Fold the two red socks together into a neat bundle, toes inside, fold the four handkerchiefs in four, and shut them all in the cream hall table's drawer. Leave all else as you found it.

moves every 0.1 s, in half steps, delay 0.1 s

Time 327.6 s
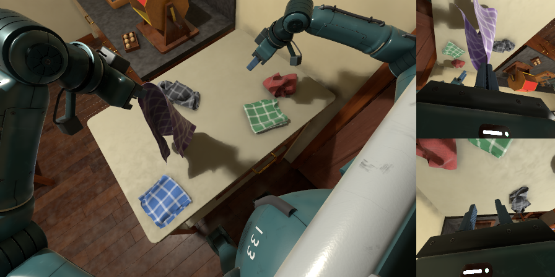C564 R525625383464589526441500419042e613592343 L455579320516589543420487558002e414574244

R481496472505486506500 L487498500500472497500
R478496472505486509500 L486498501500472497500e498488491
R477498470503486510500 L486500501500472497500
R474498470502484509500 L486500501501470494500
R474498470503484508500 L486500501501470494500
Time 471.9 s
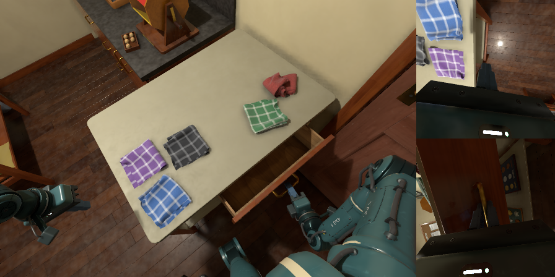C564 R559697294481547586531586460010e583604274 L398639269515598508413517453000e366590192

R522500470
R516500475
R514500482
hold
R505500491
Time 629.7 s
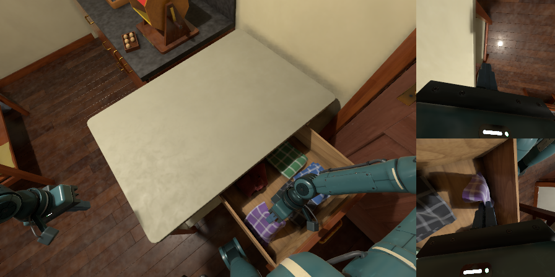C564 R535688262462585465430448450003e594577271 L398639268515598508413517454000e366590192

R524516517497500500500
R522514516
R513510510
hold
R500500500
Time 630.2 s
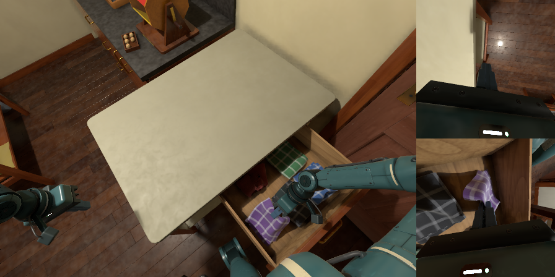C564 R540691265462585463430447451003e594579271 L398639268515598508413517453000e366590192

hold
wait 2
R506508505498500501500
R513516510497500502500
R516520511494502502500
R516520511
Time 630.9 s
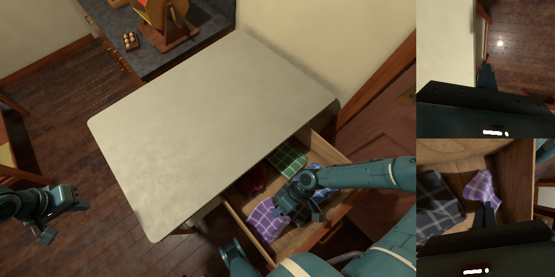C564 R541693267461584462431446452003e594581271 L398639268515598508413517454000e366590192

R513522510497500502500
R513522510497500502500
R513520510496500501500
R513522510494500502500
R512522509495500504500
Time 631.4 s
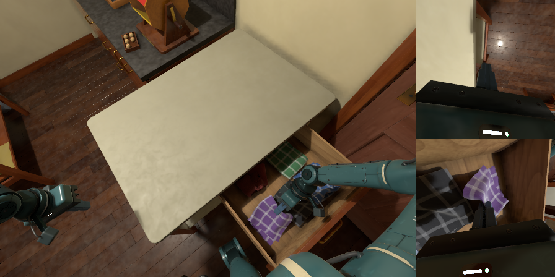C564 R545699269460582459431443455003e594587270 L398638268515598508413517454000e366590192

R512522509497502502500
R511524507496502501500
R509522505494500502500
R505514504
hold
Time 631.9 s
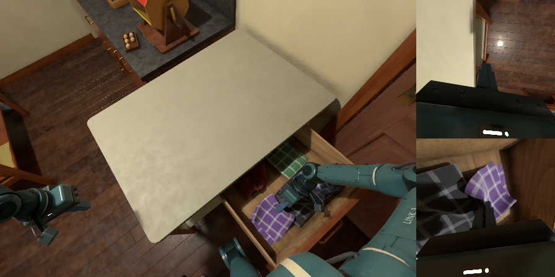C564 R548705271457579455432439458003e592595268 L398639268515598508413517454000e366590192

hold
hold
hold
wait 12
R501498502500500500508
R501498502500500500517
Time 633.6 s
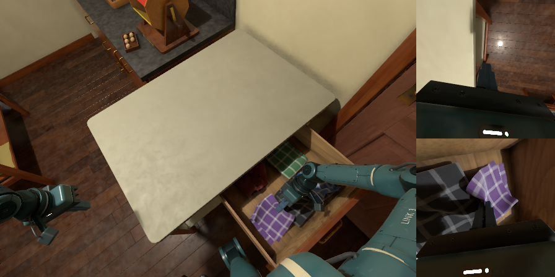C564 R548705272457578455433439458004e592596268 L398639268515598508413517454000e366590192

R501494502
R504492502
hold
hold
hold
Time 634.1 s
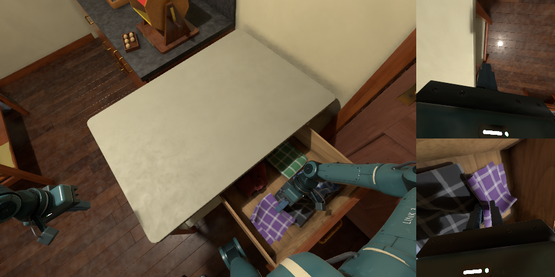C564 R549704272457578455433439458020e592594268 L398639268515598508413517454000e366590192

hold
R514496512
R530492522502500496500
R536484527507498492500
R533478523510498487500
R518470514513498485500
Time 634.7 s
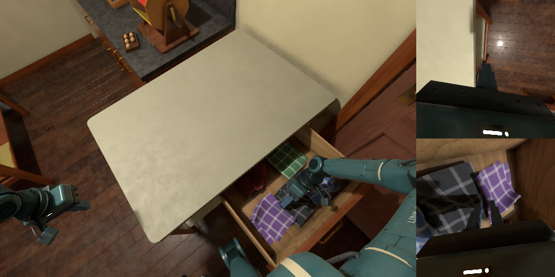C564 R555701277461582458430443456020e593592269 L399639268515598508413517454000e366590192

R502464503515498486503
R496460501515498486500
R494460499515498486500
R493464498516498488500
R493466498516498488500
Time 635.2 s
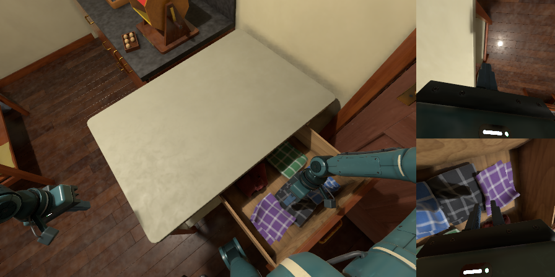C564 R555691278473591469425460448023e594576271 L398639268515598508413517453000e366590192

R493466498514498489500
R493466498514500489503
R492466496513500487500
R490466497514498489500
R494480499
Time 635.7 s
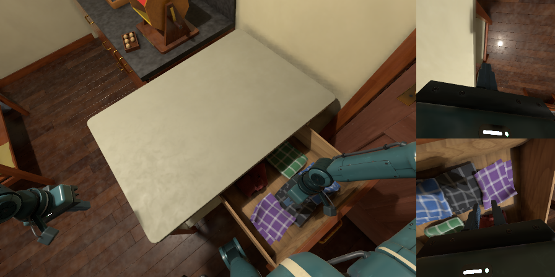C564 R553682277484597482422476442026e592563273 L398639268515598508413517453000e366590192

R498494501503500498500
hold
hold
hold
hold
R512494499505488496500
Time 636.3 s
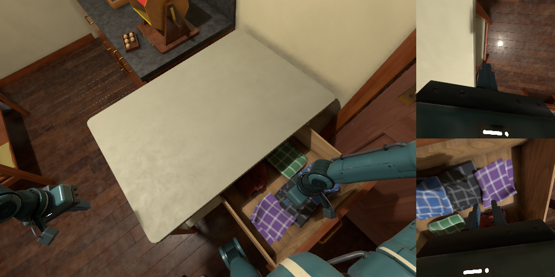C564 R553680277486598485422479441026e591560273 L398638268515598508413517454000e366590192

R522488498508476491500
R527486499511470489500
R526488500511470489500
R526486500511470489500
R526486500513470490500
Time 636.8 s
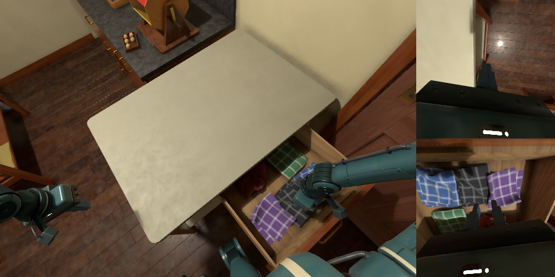C564 R558677277497600491436491424026e590555273 L398639268515598508413517453000e366590192

R526486500513470490500
R526486500511472489500
R526486500513472487500
R526486500513470487500
R524486502511470489500
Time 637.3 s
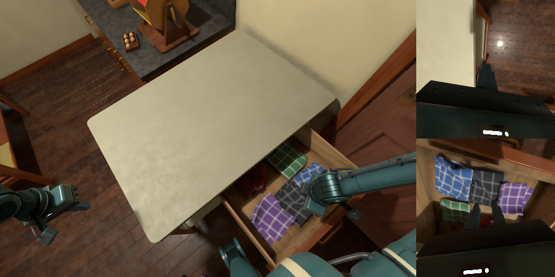C564 R565674277508600504459507409026e590550272 L398639268515598508413517453000e366590192

R524486502511470489500
R524486502511470489500
R527486499511470489500
R531490491509470488500
R535494486506470488500
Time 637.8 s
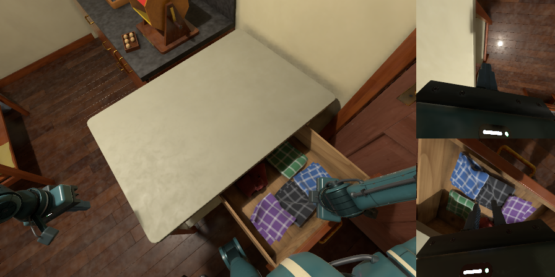C564 R572670277516597518488520403026e590546270 L398639268515598508413517454000e366590192

R539494482505470486500
R541494481503470485500
R539496482503470485500
R539496482503470488500
R538496481503470488500
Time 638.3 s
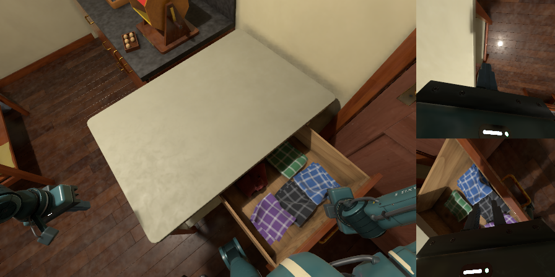C564 R583668272522594527519523404026e590545268 L398639268515598508413517454000e366590192

R539494482503470485500
R538496481503468485500
R538498481506470488503
R534506476511476494500
R528516468516482501500
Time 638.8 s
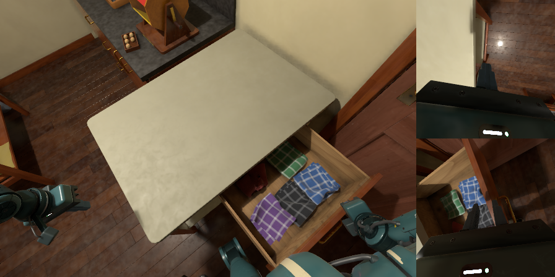C564 R594667267524590538547523415029e591547268 L398639268515598508413517454000e366590192

R522526460522486508500
R516532455525490513500
R510536454528492516500
R505538458528494519500
R496540462526496520500
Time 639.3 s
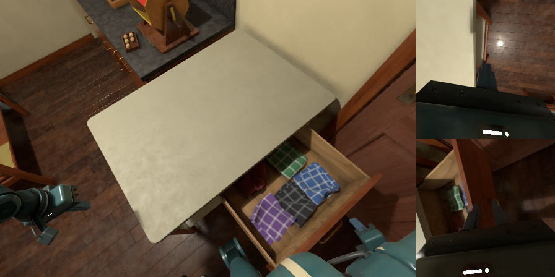C564 R598675256509581558553546428029e596567268 L398638268515598508413517454000e366590192

R488540469526498520500
R485540474526498520500
R483542475526498520500
R481542482526498520500
R477540490526498520500
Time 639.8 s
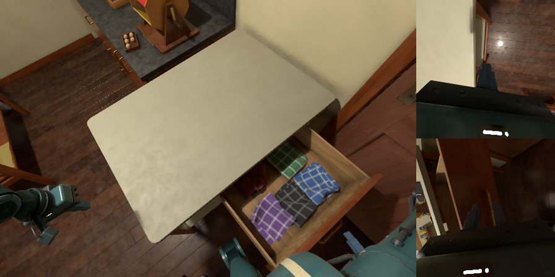C564 R595687248492564576543571444029e596597261 L398638268515598508413517454000e366590192

R473538501526498520500
R473536508525498519500
R485522507516498511500e492532471
hold
R502500499
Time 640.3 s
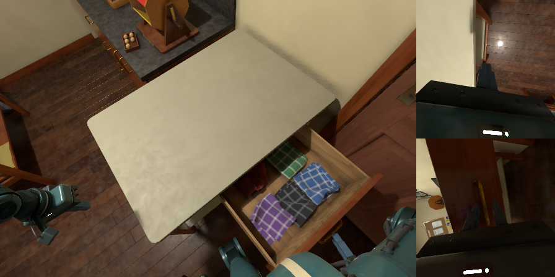C564 R589695248481546587532586461029e592614250 L398639268515598508413517453000e366590192

hold
hold
R498502504
R497504510
R499506511500500500497
R499506511
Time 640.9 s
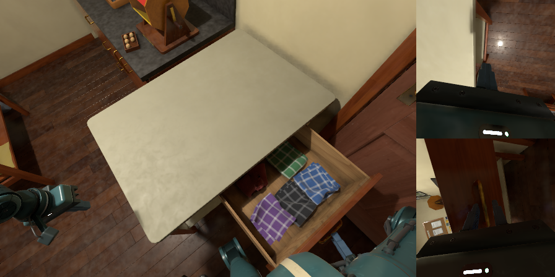C564 R589695250482547587532586460029e592613251 L398639268515598508413517454000e366590192

R497506510
R499506508
R499506508
R497504510
R499504511
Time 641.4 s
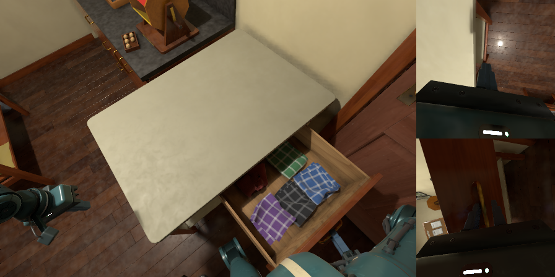C564 R588697252481547587532586460026e592613251 L398638268515598508413517454000e366590192

R499506511
R499506511
R497506510
R499504508
hold
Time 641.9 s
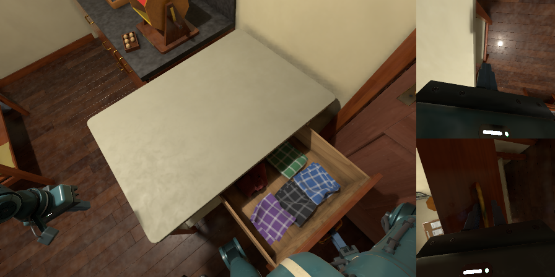C564 R588698255482547587532586461026e592613252 L398639268515598508413517454000e366590192

hold
R500500500
hold
R500500500500500500474
hold
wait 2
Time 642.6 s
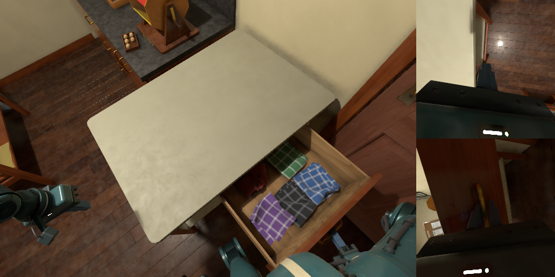C564 R588698256481546587532587461012e592613253 L398638268515598508413517453000e366589192

R502508496
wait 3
R502506496
R500504500
R498500501
R495500506
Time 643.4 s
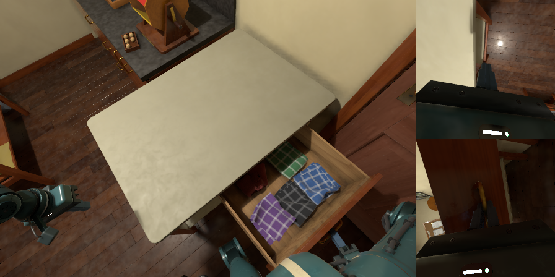C564 R587697256481546587532586461010e592613253 L398639268515598508413517454000e366590192

R490500513
R485500519
R480500526
R476500531
R474500535
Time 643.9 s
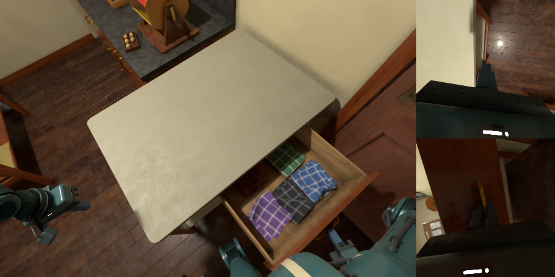C564 R585698259482547586532586460010e592611255 L399638268515598508413517454000e366590192

R471500538
R469500542
R466500544
R466500547
R464500548
